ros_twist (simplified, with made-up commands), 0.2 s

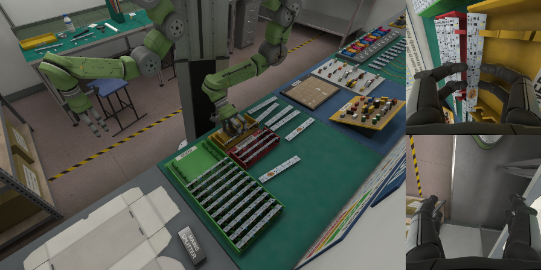R 277 -475 153, 0 0 -100, 67 74 0, 126, tips 18 -74 147, 18 74 147, -18 74 147, -18 -74 147. L 290 135 28, 59 42 -69, -55 -42 -72, 19, tips 18 18 130, 18 -17 130, -18 -18 130, -18 16 131. Base. Camera 914 -38 736, -67 1 -74, 7 100 -4

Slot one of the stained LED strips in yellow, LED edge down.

right_twist: {linear: {x: 0.000, y: 0.000, z: 0.000}, angular: {x: 0.00, y: 0.00, z: 0.00}}
right_gripper: {position: 0.126}
right_thumb: {thumb_x: 0.000, thumb_y: 0.000, thumb_z: 0.000}
right_index: {index_x: 0.000, index_y: 0.000, index_z: 0.000}
right_middle: {middle_x: 0.000, middle_y: 0.000, middle_z: 0.000}
right_ring: {ring_x: 0.000, ring_y: 0.000, ring_z: 0.000}
left_twist: {linear: {x: -0.005, y: 0.001, z: -0.004}, angular: {x: 0.00, y: 0.00, z: 0.00}}
left_gripper: {position: 0.017}
left_thumb: {thumb_x: 0.000, thumb_y: 0.008, thumb_z: 0.007}
left_index: {index_x: 0.000, index_y: -0.030, index_z: 0.023}
left_middle: {middle_x: 0.000, middle_y: -0.011, middle_z: 0.005}
left_ring: {ring_x: 0.000, ring_y: 0.011, ring_z: 0.007}
cmd_vel: {linear: {x: 0.000, y: 0.000}, angular: {z: 0.00}}
